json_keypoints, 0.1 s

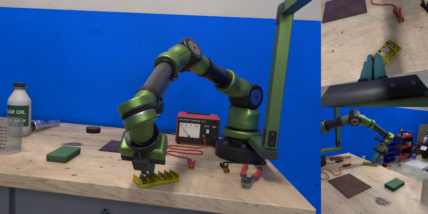R 278 319 938, -1 -71 -71, -100 2 0, 7. Camera 192 920 1157, 11 -99 -11, -99 -12 7
{"arm": {"points": [280.0, 403.6, 1023.1, 291.8, 318.7, 938.0, 264.6, 319.3, 938.0]}}

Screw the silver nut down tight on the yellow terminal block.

{"arm": {"points": [309.1, 396.2, 1021.1, 290.3, 312.7, 936.0, 265.4, 322.6, 936.0]}}
